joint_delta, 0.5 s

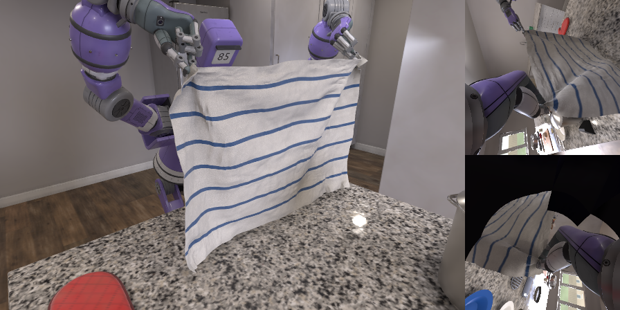R joints 148 46 -56 52 99 -95 -79, 584 -334 453, 70 -10 -71, 13 99 0, 0, tips 15 40 125, 16 53 126, 7 45 63, -10 43 56. L joints 144 41 -54 68 95 -90 -62, 585 226 453, 70 9 -70, -13 99 0, 0, tips 15 -39 125, 16 -53 126, 6 -45 63, -10 -43 56. Torso joints 394. Camera 1047 -598 476, -74 57 -34, 62 79 -2

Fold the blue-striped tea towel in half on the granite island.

R540466498439475500471500t502518493i504481493m500500500r500499501 L538471495448484498474500t502478491i504522491m500500500r500501500
